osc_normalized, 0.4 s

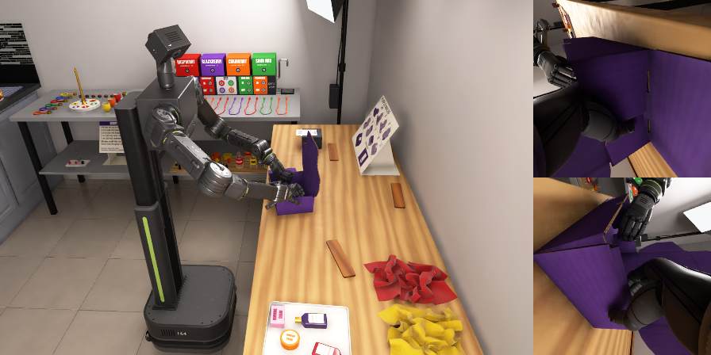R 571 -97 61, 59 23 -77, -12 97 20, 16, tips 12 23 104, 17 51 104, 3 51 104, -11 48 102, -23 50 92. L 530 120 39, 82 13 -56, -5 99 15, 0, tips 15 -34 104, 19 -46 106, 3 -43 105, -10 -41 101, -23 -40 91. Base. Camera 567 -1558 1037, -7 86 -51, 100 7 -3

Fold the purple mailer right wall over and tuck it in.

[0.046, -0.039, -0.096, -0.112, -0.184, 0.024, 1.00, 0.006, 0.041, -0.012, -0.001, -0.025, -0.009, 0.003, -0.015, -0.006, 0.000, 0.000, 0.000, 0.000, 0.000, 0.000, -0.003, 0.005, 0.001, 0.000, 0.000, 0.000, 1.00, 0.000, 0.000, 0.000, 0.000, 0.000, 0.000, 0.000, 0.000, 0.000, 0.000, 0.000, 0.000, 0.000, 0.000, 0.000, 0.000, 0.000, 0.000]
